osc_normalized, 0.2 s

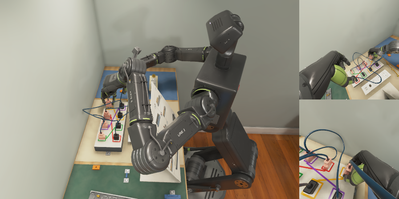R 578 126 884, -12 32 -94, 91 40 2, 18, tips 14 23 124, 15 67 126, 7 45 63, -10 43 55, -22 42 51. L 390 269 1168, 6 -29 -96, -97 -25 2, 24, tips 15 -20 124, 15 -74 126, 6 -43 74, -10 -40 66, -21 -39 60. Base. Camera -23 814 1768, 31 -65 -70, -90 -44 1

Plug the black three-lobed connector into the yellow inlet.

[-0.004, 0.000, -0.003, -0.015, -0.003, -0.003, 0.94, 0.005, 0.016, -0.006, 0.007, -0.025, -0.012, 0.000, 0.000, 0.000, 0.000, 0.000, 0.009, 0.000, 0.000, 0.000, 0.000, 0.000, 0.000, 0.000, 0.000, 0.000, 0.50, 0.000, 0.000, 0.000, 0.000, 0.000, 0.000, 0.000, 0.000, 0.000, 0.000, 0.000, 0.000, 0.000, 0.000, 0.000, 0.000, 0.000, 0.000]
